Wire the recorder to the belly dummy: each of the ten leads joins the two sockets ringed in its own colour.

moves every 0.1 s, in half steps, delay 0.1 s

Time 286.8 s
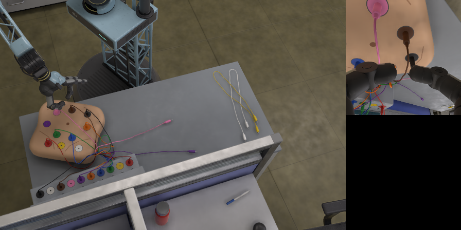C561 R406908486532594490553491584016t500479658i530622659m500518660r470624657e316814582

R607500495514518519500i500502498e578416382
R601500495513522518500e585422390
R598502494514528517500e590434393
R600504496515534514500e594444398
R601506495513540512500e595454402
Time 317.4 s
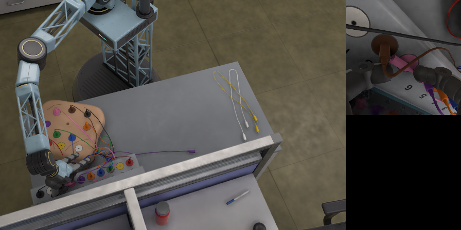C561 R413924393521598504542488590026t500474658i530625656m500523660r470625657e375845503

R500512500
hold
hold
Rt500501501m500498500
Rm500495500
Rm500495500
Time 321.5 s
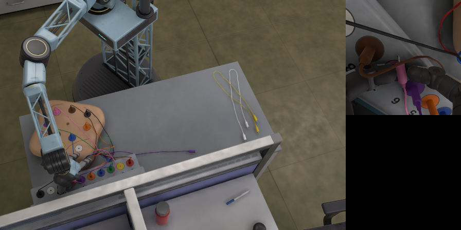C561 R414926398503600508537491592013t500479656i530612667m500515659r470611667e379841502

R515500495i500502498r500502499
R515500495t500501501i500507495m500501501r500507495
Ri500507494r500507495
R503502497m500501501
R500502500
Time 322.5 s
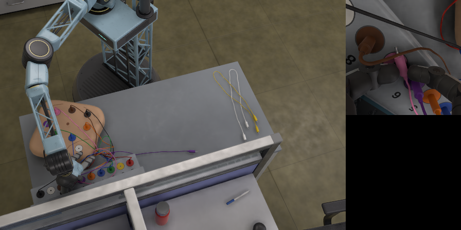C561 R417926397503600508537491592009t500483658i530623659m500515661r470625657e382841501

Rt500504497i500497503m500490494r500494505
Rt500507496i500492506m500487493r500493506
Ri500491507m500489494r500493506
Rt500508497i500492506m500489495r500492506
Ri500492505r500492506
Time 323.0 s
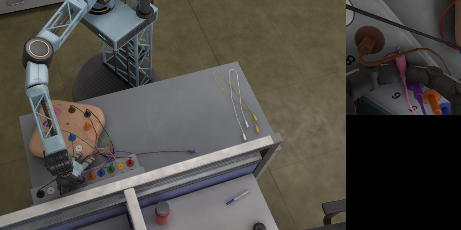C561 R417926397503600508537491592006t500484657i530615665m500512659r470618663e382841501

Ri500492505r500492506
Ri500492505m500488494r500492505
Ri500492505r500494504
R500496500498498494500t500510495i500492504m500484491r500498501
R503484500494496487500t500511494m500483490r500497502
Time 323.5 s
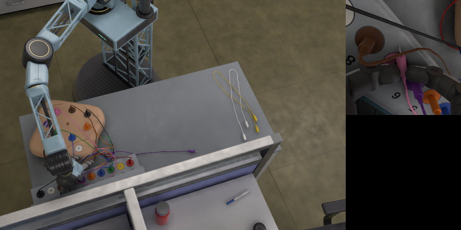C561 R417926397503600508537491592005t500484657i530603673m500512659r470606671e381841501

R502472499492496478500i500496502
R506462498489496469500t500511494i500496502m500482490e446512526
R505462496489494462500
R502462496489494459500r500500499
R503462497489496462500
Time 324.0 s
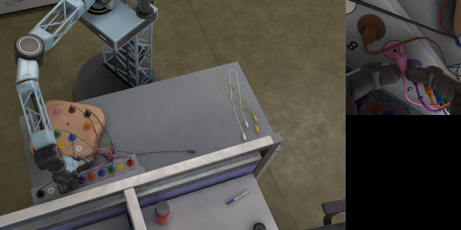C561 R419918396526596501531490595004t500485657i530596676m500512660r470603673e368844507

R504470499491498468500i500499500r500499500
R502480499495498478500r500495502
Rr500494503
R503498500499500496500
Rr500495502
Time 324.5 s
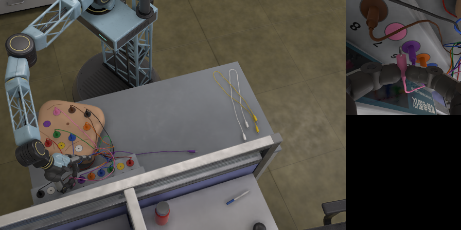C561 R420913395544590497527490596004t500485657i530594676m500512660r470598675e363847510

hold
hold
R500500500499500493500
R502502499498498486500
R500504497498498476500
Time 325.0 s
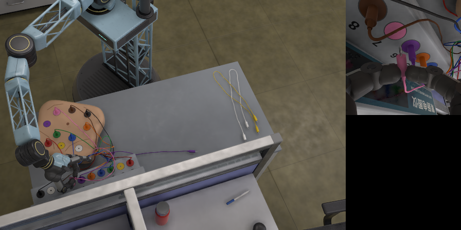C561 R420913395547588497527489596004t500485657i530595676m500512660r470594676e361850511

R503502497496498471500
R502504499495500467500
R500504497494500466500
R500508497495500467500
R502510496497498469500
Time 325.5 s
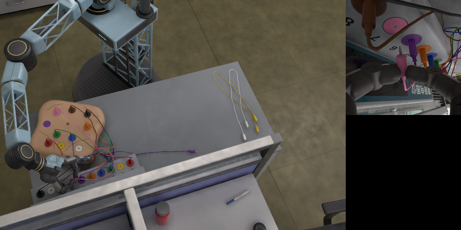C561 R421914395568573495523486596004t500485657i530595676m500512660r470594676e358862513

R502516496499498480500e508548501
R502522496
R502516499
hold
hold
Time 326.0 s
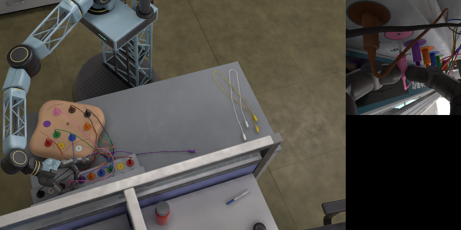C561 R422917394576564495520484597004t500485657i530595676m500512660r470594676e359869513

R498510501
R498520501
R494522502
R491514502
R493506501
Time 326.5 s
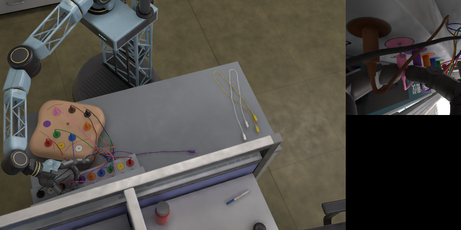C561 R421921394576564495520484597004t500485657i530595676m500512660r470594676e359871513

hold
hold
R498502501
hold
R494500502497500500500t500510495m500484491
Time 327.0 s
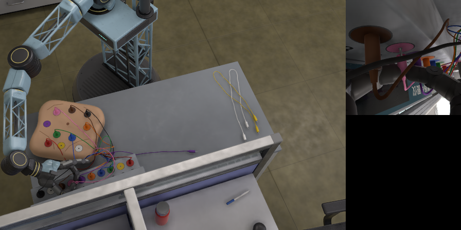C561 R421921394576564495520484597004t500485657i530595676m500512660r470594676e359871513

R489498502t500509496m500485492
R484496503496500501500t500508496m500486493
R481494503497502503500m500487493
R477494504497500505500
R476496505495500507500
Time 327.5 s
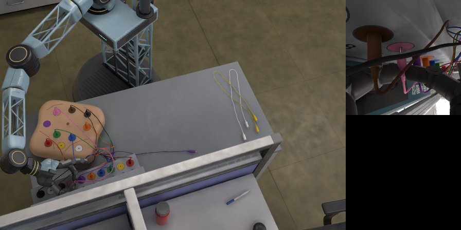C561 R418920394576565493521487597005t500484659i530595676m500512660r470594676e357870515

R478498505495500507500m500488494
R482500507498500507500m500489494
Rt500508495
R498502501
hold
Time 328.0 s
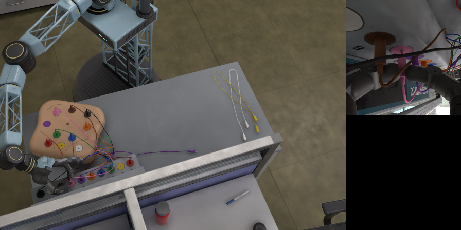C561 R414920395573568491521491597005t500484659i530595676m500512660r470594676e354868516

hold
R500506500498500501500
R501510502500500503500
R501510502500500503500
hold
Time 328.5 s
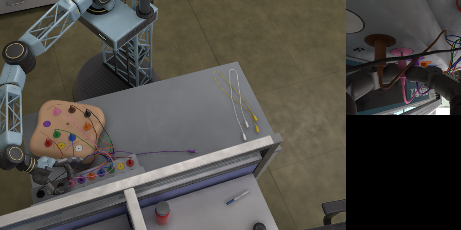C561 R414921395572569491521491597005t500484659i530595676m500512660r470594676e354868516

hold
hold
R500500500t500507496i500503499m500490494r500503499
Rt500503498i500514493m500496497r500514493
R507502499t500498499i500521487m500502499r500519489
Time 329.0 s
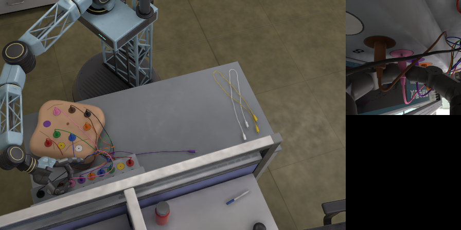C561 R414921395571569491521491597005t500484659i530595676m500512660r470595676e354868517

R510504499t500504498i500525483m500495498r500526483
R510502499t500511494i500513491m500484491r500513491
Rt500517491i500498502m500476485r500498501
Rt500519488m500471480r500493506
R503502500t500519488i500492506r500496503
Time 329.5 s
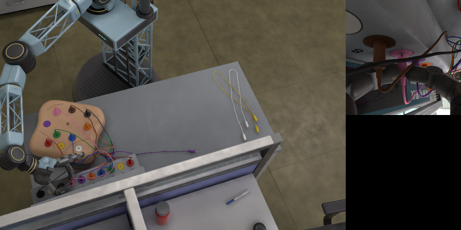C561 R415921395571569491521491597005t500484658i530616664m500513660r470612667e354868516

R503506500i500492505r500499500
R503512500i500492505r500499501
R503518500i500492505
R504522502i500492505r500502499
R504526502i500492504
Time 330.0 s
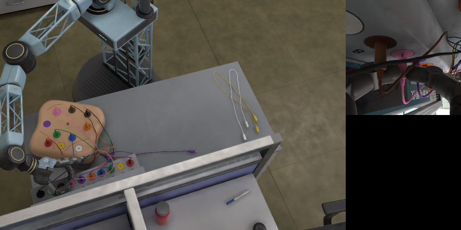C561 R415922395572569491521492597005t500484658i530605671m500512660r470607671e354868516

R504526502
hold
Ri500496502
hold
hold
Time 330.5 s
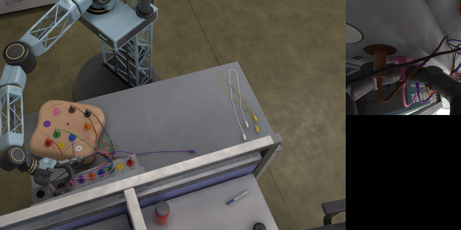C561 R414923395572569490521492597005t500484658i530596676m500513660r470608670e354869516

R506512500e504514499
R506508500i500499500m500472480
R506504500t500514491i500507496m500479486r500504497
R506500500t500503496i500517491m500494495r500507495
Rt500496500i500524485m500505500r500514489
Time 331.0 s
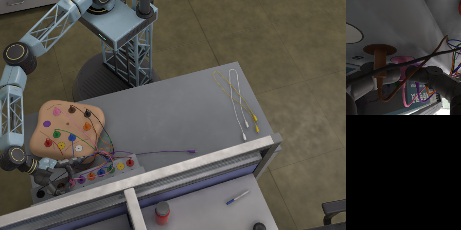C561 R414923395571569491521492597005t500484658i530603673m500512660r470611668e354870516

Rt500495500i500520486m500507500r500512490
Rt500495501m500508502r500509492
R503498500t500495501i500507494r500505496
Rt500498500m500501500r500505496
Rm500499500r500505496
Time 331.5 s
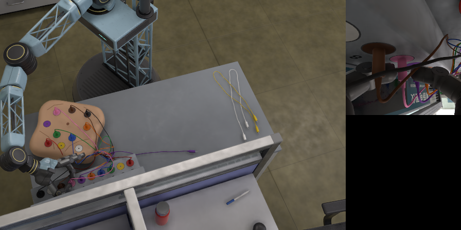C561 R415923395572569491521491597018t500478658i530623658m500520660r470622659e355870516

Rt500501500
hold
R496494501
R491482502
R486462499498500504500
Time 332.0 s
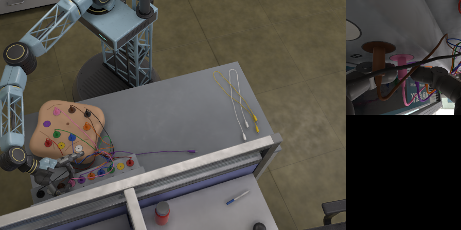C561 R414922395572569491521491597016t500479658i530624657m500519660r470625657e354869516

R484440487493500514500
R483424475490500522500
R485416468487498527500
R488428471487500525500e512432490
R490448479490500519500e509452495
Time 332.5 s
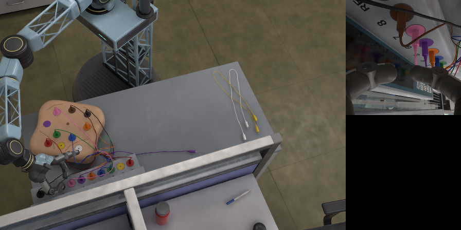C561 R410904389559579485521504598016t500479658i530624657m500519660r470625657e356852514

R492472488e507478496
R498486494498500504500
hold
hold
hold
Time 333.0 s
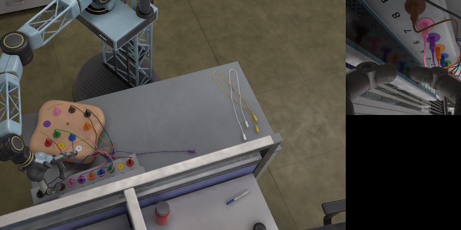C561 R409901387555582483520507598016t500479658i530624657m500519660r470625657e357849514

R517500507501508504500
R534500515504518507500
R559496528508530509500
R571496536510540512500e478442527
R583500542515546511500
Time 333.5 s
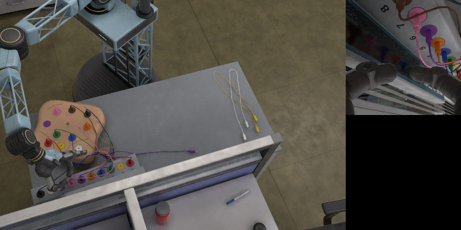C561 R419901392546586477539504592016t500479658i530624657m500519660r470625657e352841518

R588500543518548508500
R590498544522548507500
R595498545528550505500e550432481
R601498547533552501500
R607500550536556498500
